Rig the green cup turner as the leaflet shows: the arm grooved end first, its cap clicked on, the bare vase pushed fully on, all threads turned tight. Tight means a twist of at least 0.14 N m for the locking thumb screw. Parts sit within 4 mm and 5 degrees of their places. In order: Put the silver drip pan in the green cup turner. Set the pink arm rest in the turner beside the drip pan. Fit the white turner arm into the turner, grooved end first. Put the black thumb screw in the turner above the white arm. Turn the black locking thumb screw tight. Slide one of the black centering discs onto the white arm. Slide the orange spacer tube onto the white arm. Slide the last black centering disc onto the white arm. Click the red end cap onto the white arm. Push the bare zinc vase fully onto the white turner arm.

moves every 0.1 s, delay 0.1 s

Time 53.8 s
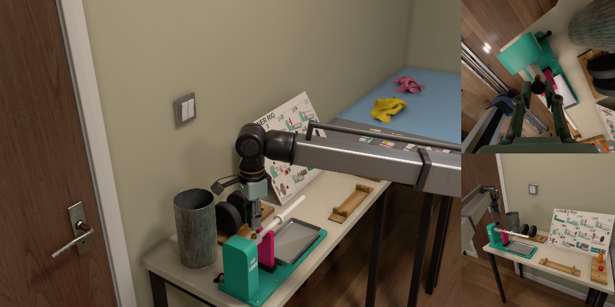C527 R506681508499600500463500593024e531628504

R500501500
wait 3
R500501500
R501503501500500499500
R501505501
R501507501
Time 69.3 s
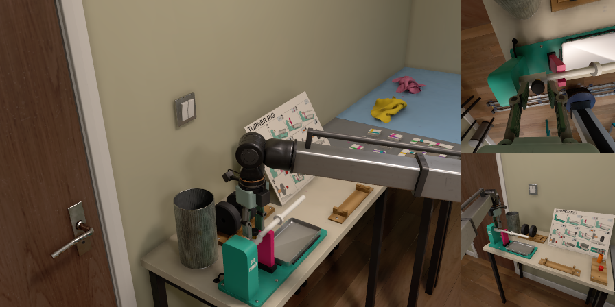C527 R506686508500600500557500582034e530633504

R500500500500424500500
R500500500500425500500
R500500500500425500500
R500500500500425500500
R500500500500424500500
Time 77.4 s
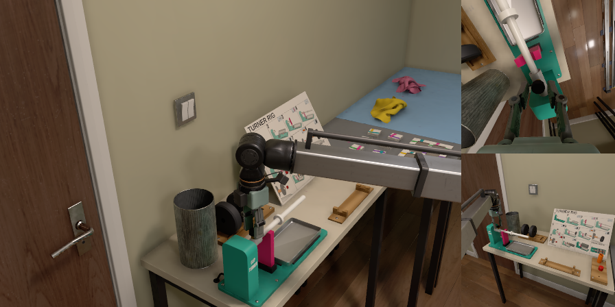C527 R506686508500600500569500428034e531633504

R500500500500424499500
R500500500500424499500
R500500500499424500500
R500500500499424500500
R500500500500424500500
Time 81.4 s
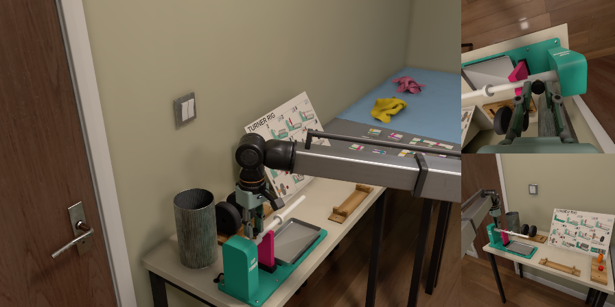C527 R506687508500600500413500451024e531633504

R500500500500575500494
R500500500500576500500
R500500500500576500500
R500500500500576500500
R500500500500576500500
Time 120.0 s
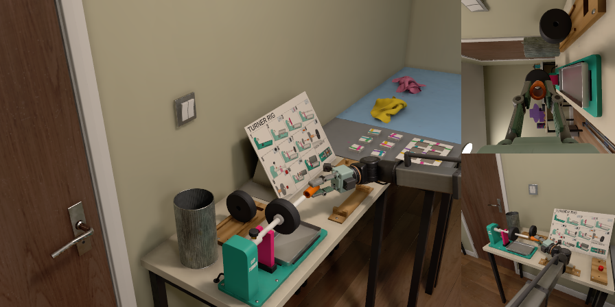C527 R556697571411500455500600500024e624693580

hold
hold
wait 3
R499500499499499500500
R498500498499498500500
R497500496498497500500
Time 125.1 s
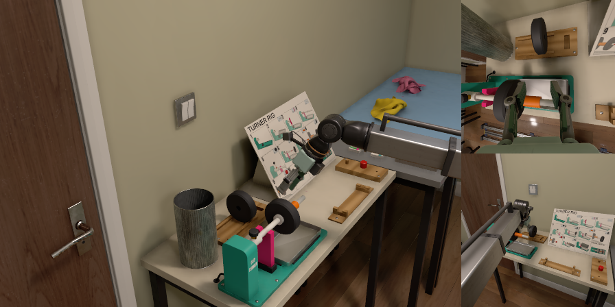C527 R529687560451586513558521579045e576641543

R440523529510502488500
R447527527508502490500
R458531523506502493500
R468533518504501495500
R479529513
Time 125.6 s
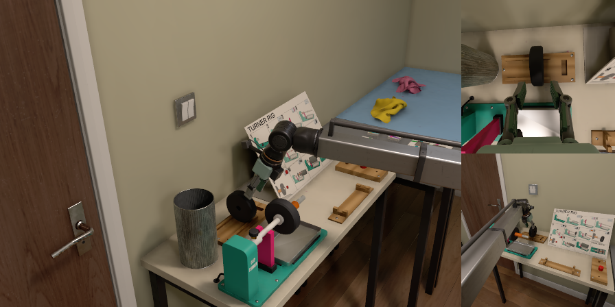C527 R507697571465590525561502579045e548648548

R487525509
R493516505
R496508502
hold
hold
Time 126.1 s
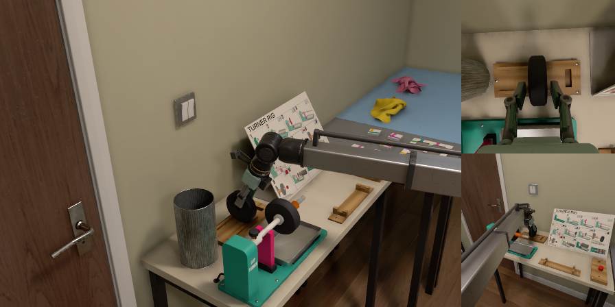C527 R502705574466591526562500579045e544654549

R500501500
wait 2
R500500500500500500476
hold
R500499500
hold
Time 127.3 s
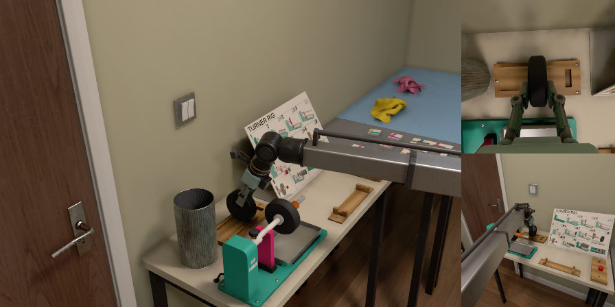C527 R502702574466591526562500579030e545652550

R538463506
R556469507
R568477507
R573484504
R575489499
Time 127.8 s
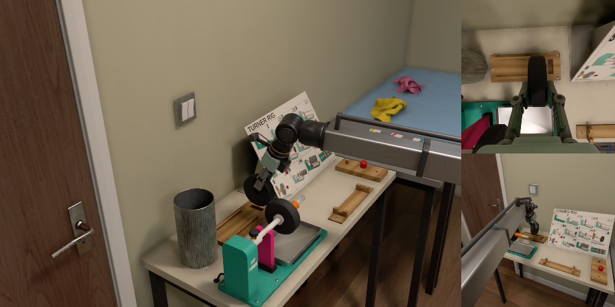C527 R523690576466590526561500579030e565642551

R575492491
R573494484
R565498474
R553501467
R532502467
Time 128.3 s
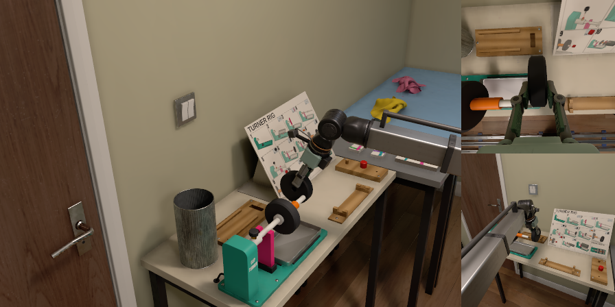C527 R550689569466590526561501579030e592640544

R512501472
R500501482
hold
hold
R500500499
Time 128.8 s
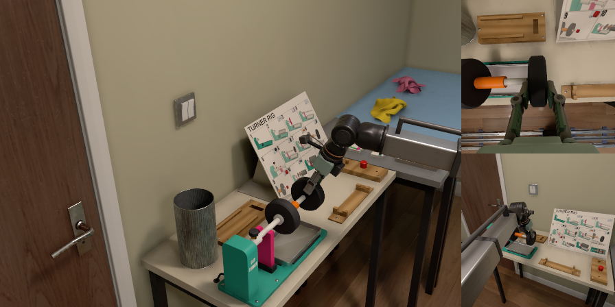C527 R553689562466591526562500579030e595641537

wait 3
R498499498
R495499495499500500500
R491499490
R487500485
R484500479
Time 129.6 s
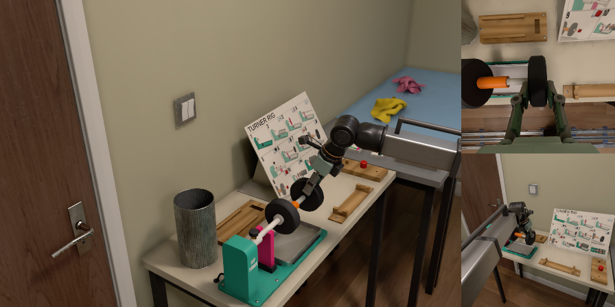C527 R552689560466591525562501579030e593640535

R481500475
R483500478
R486500483
R492500490
R496500495
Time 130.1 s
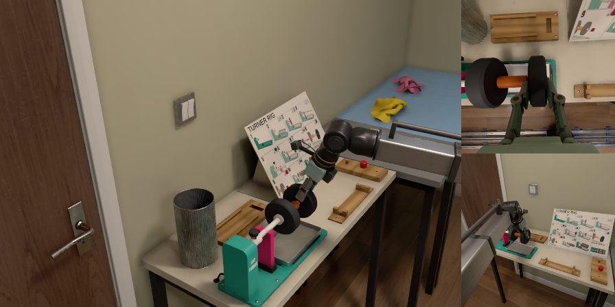C527 R545689552467591525562501579030e587640528

hold
hold
hold
R500499500500500500516
hold
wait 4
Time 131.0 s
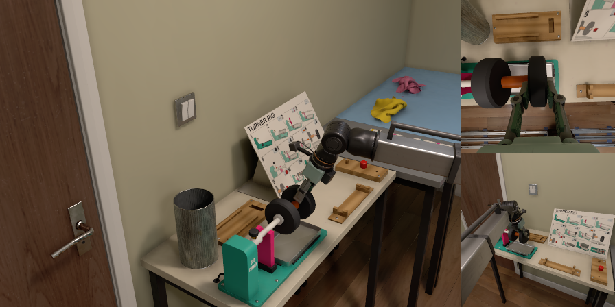C527 R545689551467591525562501579030e587640528

hold
hold
hold
hold
R505489497
R511477496500501500500
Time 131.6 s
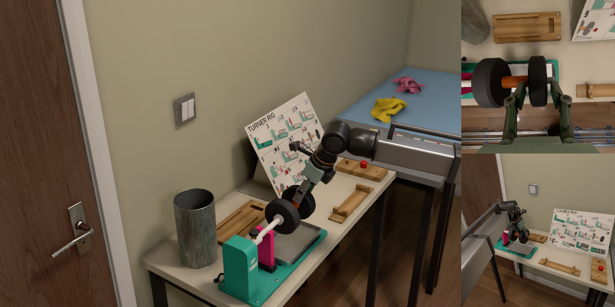C527 R545688551467591525562501579046e587640528

R524467502500504499497
R535466514500508499500
R544478531500509499500
R548492545500509499500
R549504554500508499500
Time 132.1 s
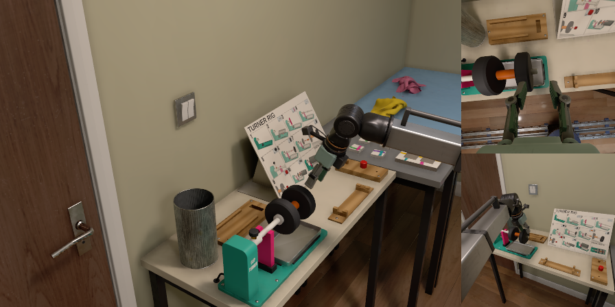C527 R558678558470591528568500573043e598631532

R548511558500507499500
R547515559500506500500
R546517560500505500500
R544518560500505500500
R544518560501504500500
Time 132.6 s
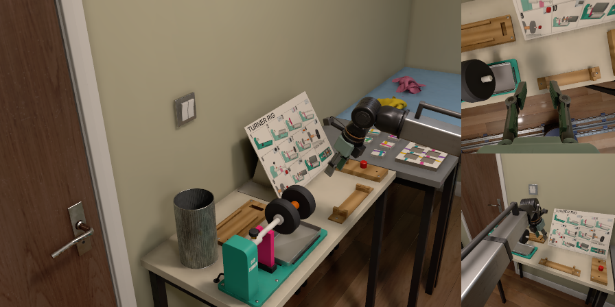C527 R576684581472591530574501567043e613636551

R543519560501504500500
R543520560501504500500
R543520560
R543520560501503500500
R543521560501503500500
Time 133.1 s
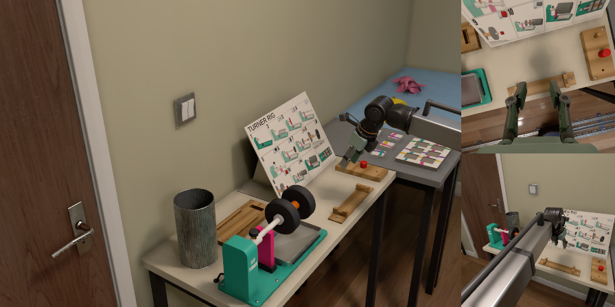C527 R593691605473591532577500564043e627642571

R543522560500503500500
R542521560500503500500
R542521561500503500500
R542521560501503500500
R541522560501503500500
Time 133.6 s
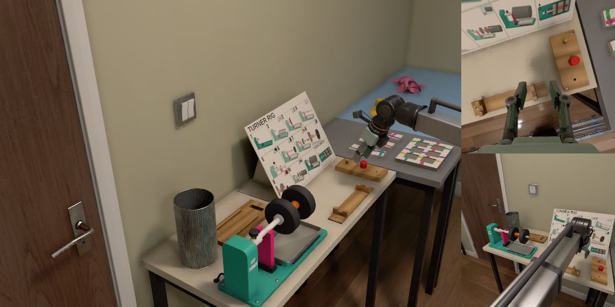C527 R610700630475591533580500561043e641650592

R537524556501503500500
R531527551
R519526538
R509523525
R502516513
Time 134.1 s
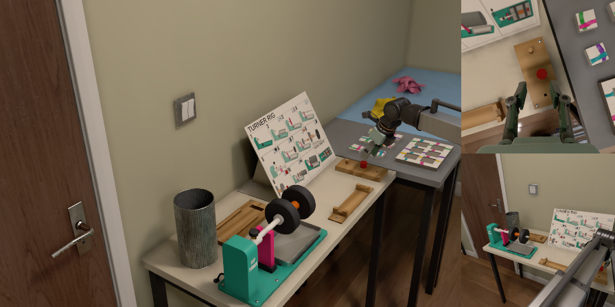C527 R621710648475591534581500559043e649659608

hold
R500503502
hold
hold
R497509504500501500500
R495518508
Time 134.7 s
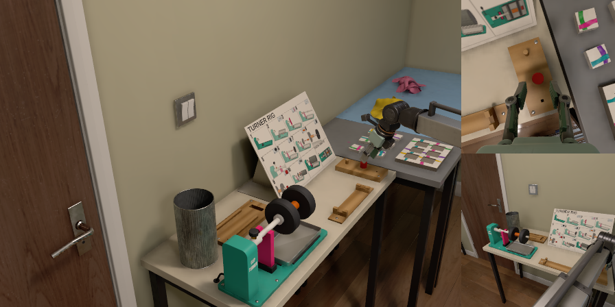C527 R621712650475591534581500558043e649661610

R494524510
R494522509
R496514506
R498507503
hold
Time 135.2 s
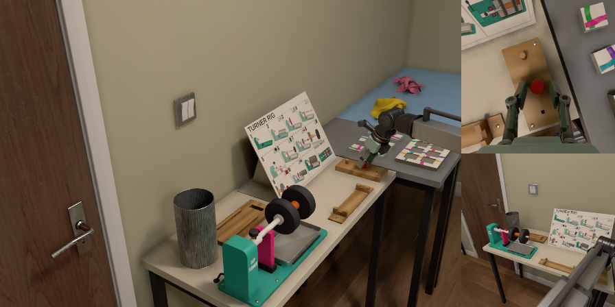C527 R619720653476591534582500558043e647667613

hold
hold
R500500500500500500471
hold
hold
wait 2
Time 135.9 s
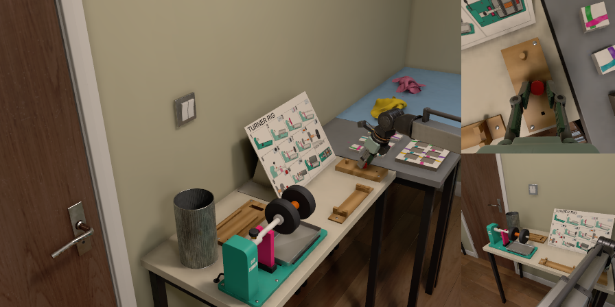C527 R619720653476591535582500558025e647667613

R500499500
R498488498499500501500
R495478493498499503500
R484472479492497508500
R472474463487495514500
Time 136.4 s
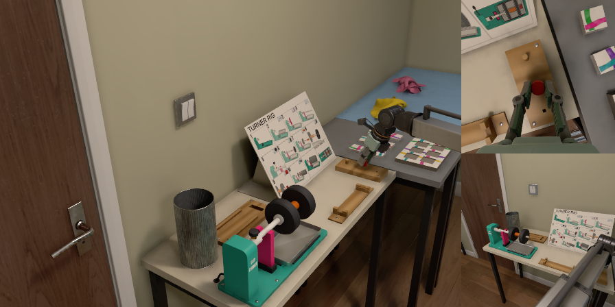C527 R617715651473591532581504558025e647663612

R462480450482494519500
R457486443479493522500
R454488441477493523500
R453490440476492524500
R452490439476492524500
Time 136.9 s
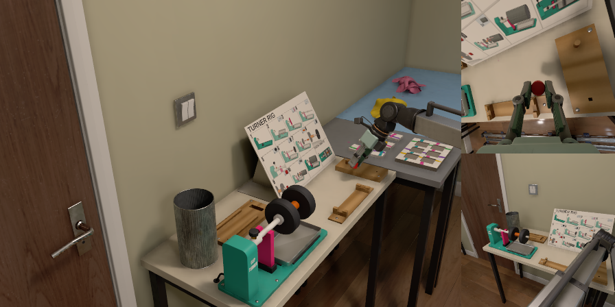C527 R601708630447585504570541559025e646661607

R453490439476493524500
R453489439476494524500
R454489439476494524500
R454489439476495524500
R454489439476495524500
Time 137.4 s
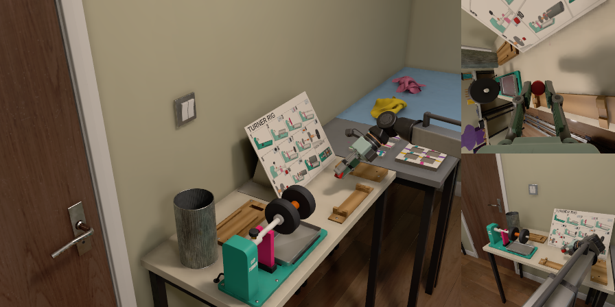C527 R583704605424560475546577545025e641669600

R454489440476496524500
R454489440476497524500
R455489440476498523500
R455489441477498523500
R458490444479498520500
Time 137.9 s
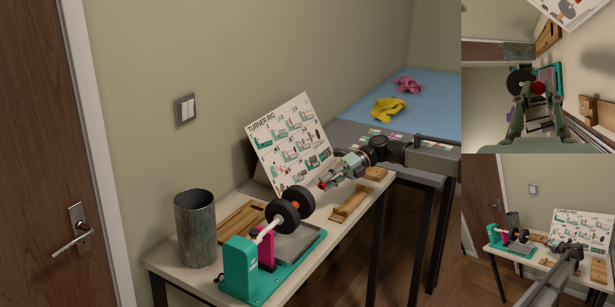C527 R565700581412522458516597517025e632684587

R461492449482499517500
R469494460487499512500
R478497471
R487498483
hold
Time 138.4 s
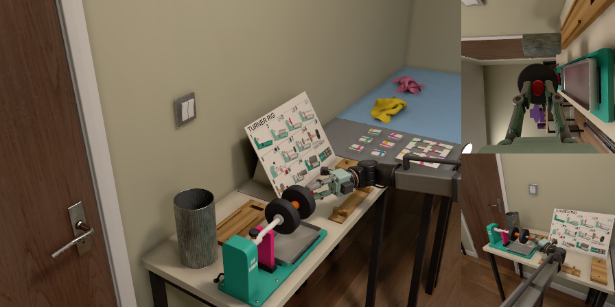C527 R553697566411500455500600500025e622693575

hold
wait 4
R499500499
R498500497
R497500495
R496500494
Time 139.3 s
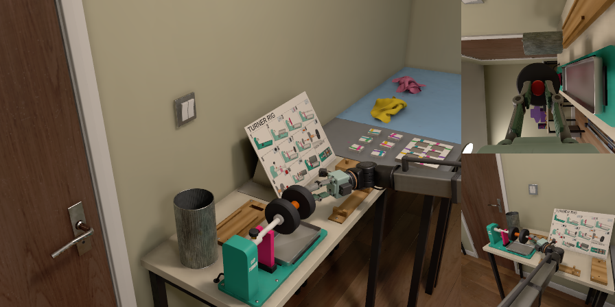C527 R552697564411500455500600500025e621693574

R495500494
R495500494
R495500494
R495501493
R495501494
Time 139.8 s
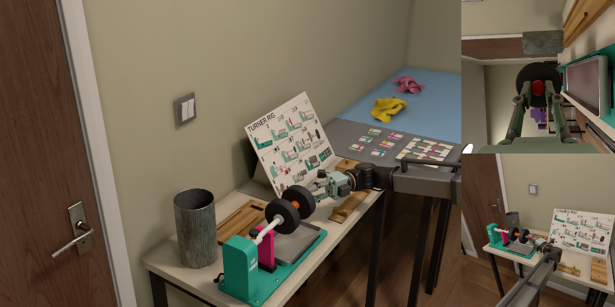C527 R550697562411500455500600500025e619693572

R496501494
R496501495500500500500
R496501495
R496500495
R496500495
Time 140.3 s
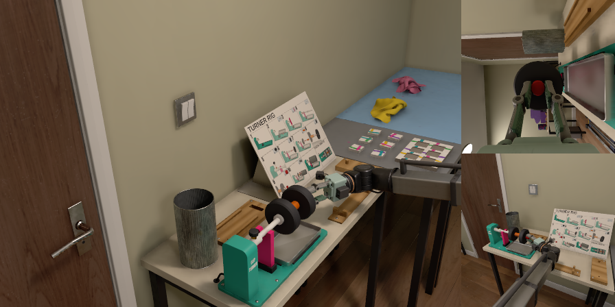C527 R549697560411500455500600500025e618693571

R495500494
R494501493
R493501492
R493501491
R492501490
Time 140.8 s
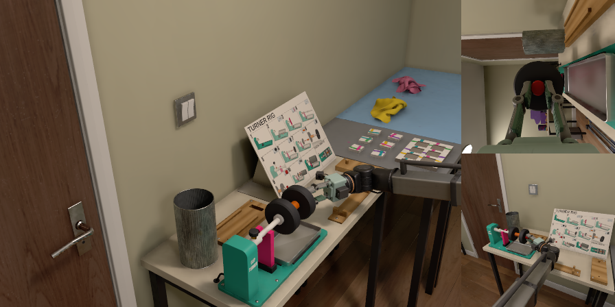C527 R548697560410500456500600500025e618693570

R491501488
R490501487
R490501487
R490501487
R489501486
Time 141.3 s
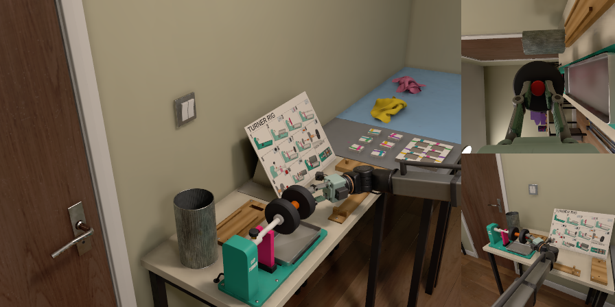C527 R548697559410499456500600500024e618693569

R499501499500500500500
R499501499500499500500
hold
R498501497
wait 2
R499501497500498500500
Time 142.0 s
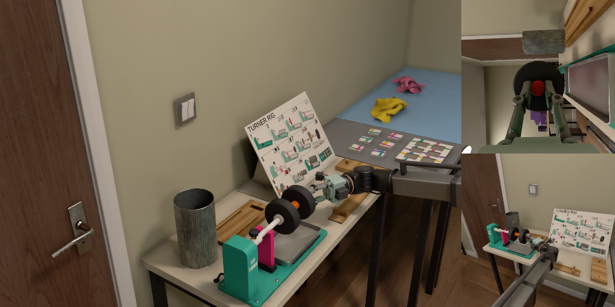C527 R548697559410499456499600500024e618693569

R500501499
R501501501
R502501502
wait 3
R500500500500500500500
hold
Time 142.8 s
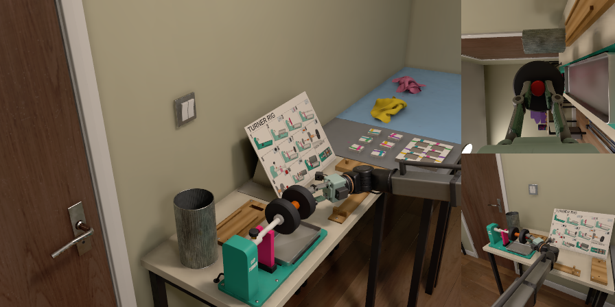C527 R548697559411499455499600500024e618693570

hold
hold
R500500500
hold
hold
hold
R500500500500500500521
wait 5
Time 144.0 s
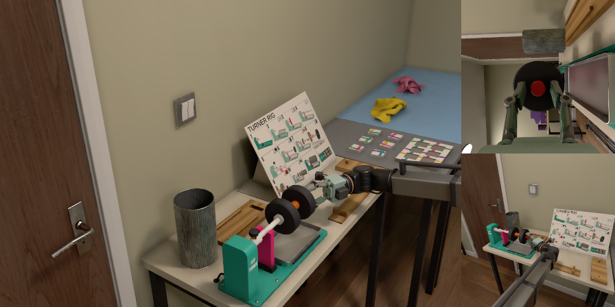C527 R548697559411499455499600500045e618693570

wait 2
R512500508500500499490
R522497516501500498500
R522484527506502495500
R512469532512503492500
R493456531518504489500
R478450527522503487500
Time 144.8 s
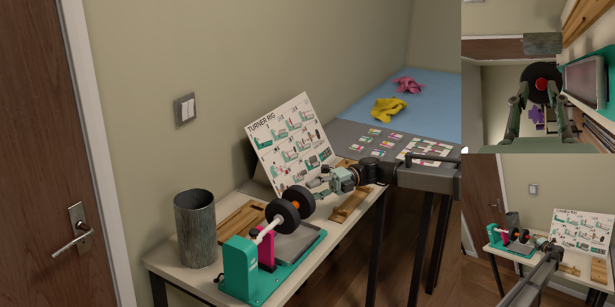C527 R553692567410507457505600507035e623681576

R466451518524502487500
R458455508526500487500
R454461496526498488500
R451467487527496488500
R448474478527494489500
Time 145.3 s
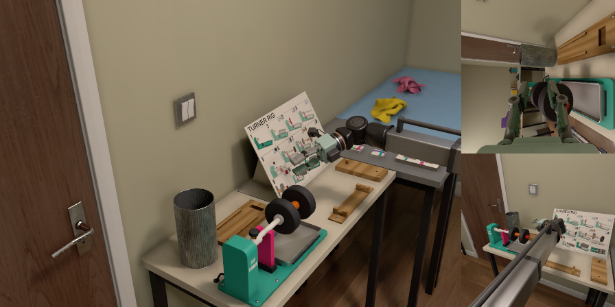C527 R539674572414537465522589540036e606652576

R446479472526493489500
R445484466526492489500
R444487462526492489500
R444490458526493490500
R444493456525493490500
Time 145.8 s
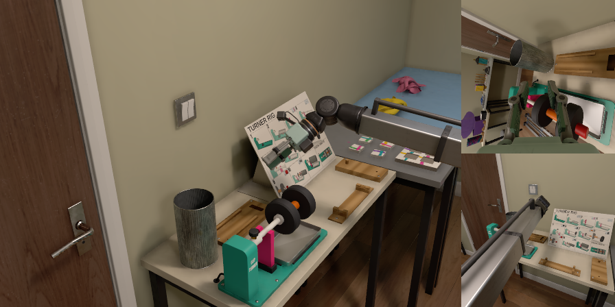C527 R518666560424560475528565571035e579634560

R445496454524494490500
R445498453523495490500
R446499452523495490500
R446499451523496491500
R446499451523496491500
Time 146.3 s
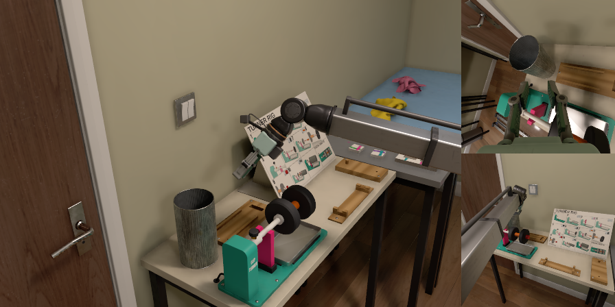C527 R496665541435576492528534590036e553626535

R447501452522496491500
R449505457520496492500
R453510464518497493500
R463514476512498496500
R474515487507499498500
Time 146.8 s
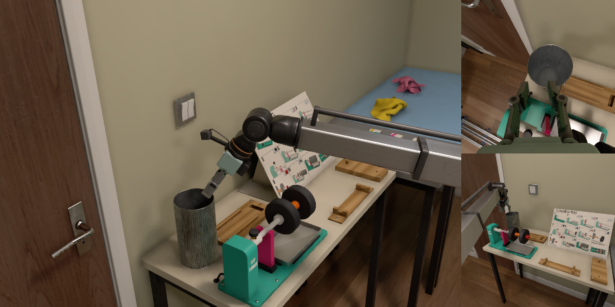C527 R475667524444582511525504597036e530625511

R486512496
hold
hold
hold
hold
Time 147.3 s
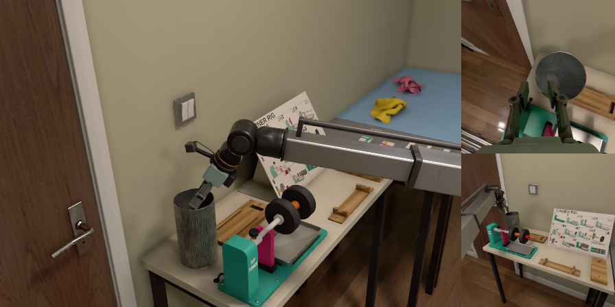C527 R470670522445582514525500597036e526627509

R494507501
R488515501
R482524501
R479527502
R482524502
R486519503
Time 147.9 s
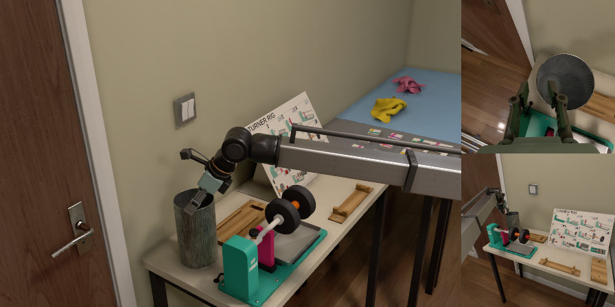C527 R465677522445582514525500597035e520634510

R492512502
hold
hold
R500500500
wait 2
R500500499501501501464
hold
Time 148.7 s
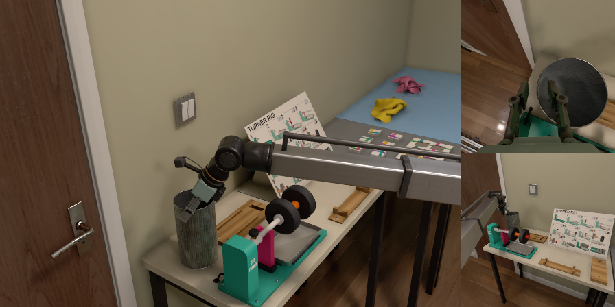C527 R462681523445582514525500597036e518637510

hold
hold
hold
R500498500
R501487501
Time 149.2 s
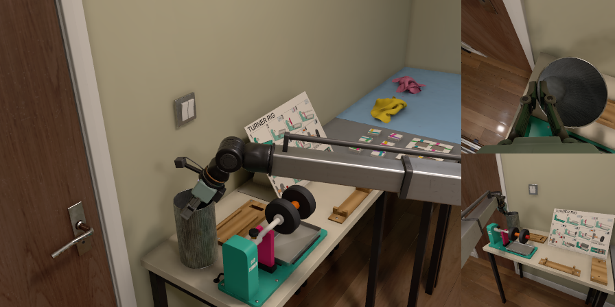C527 R462681523444582515526500597005e518637510

R504474503501500500500
R516463509504499499500
R530461517508499497500
R544469525512498495500
R552477531514498495500
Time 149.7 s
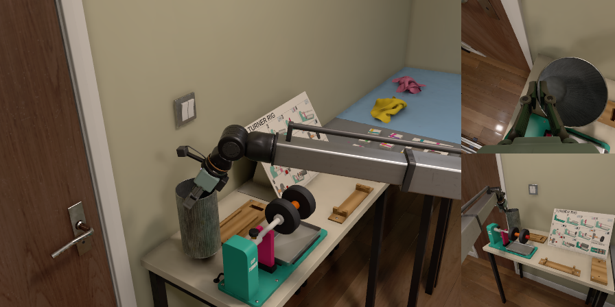C527 R468671526446582518525495597005e524627511

R557485533515497494500
R559489534515497494500
R559489534516497493500
R560489535516498493500
R560490535516498492500
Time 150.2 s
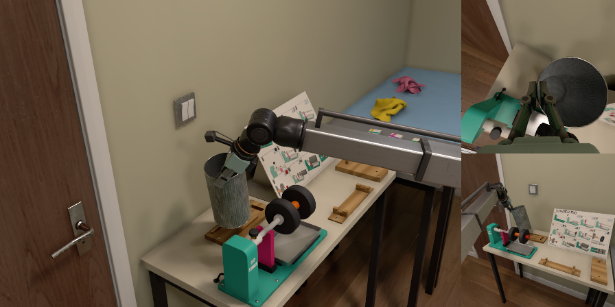C527 R490665539451581533520474594005e544623516

R560491534516498492500
R561492534516497492500
R561493534517497492500
R561494533517497491500
R561496532518497490500
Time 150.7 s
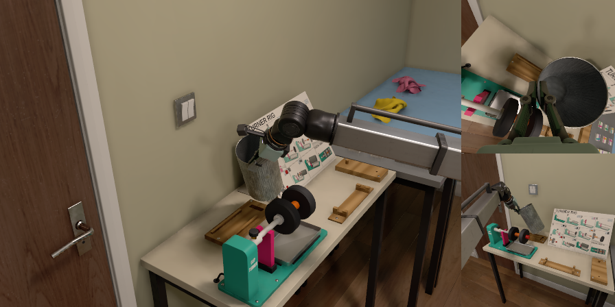C527 R514662553458577548513452587005e564623519

R562499531518497489500
R562503530519497488500
R562508527519498487500
R562513524520498486500
R560521520520498484500
